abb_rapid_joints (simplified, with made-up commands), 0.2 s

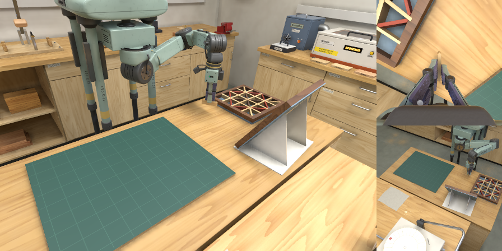R joints -110 102 70 130 -112 -97 -61, 476 230 84, 0 -1 -100, 62 -79 0, 7. Torso joints 618. Base. Camera 1146 -441 548, -65 53 -55, 61 79 4
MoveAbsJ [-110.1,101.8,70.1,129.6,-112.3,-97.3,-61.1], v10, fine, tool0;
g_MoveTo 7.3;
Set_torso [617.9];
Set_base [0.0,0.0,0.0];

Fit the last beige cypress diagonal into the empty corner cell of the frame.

MoveAbsJ [-115.5,100.9,71.3,125.6,-109.6,-98.5,-54.6], v300, fine, tool0;
g_MoveTo 0.4;
Set_base [-0.1,-0.1,0.0];
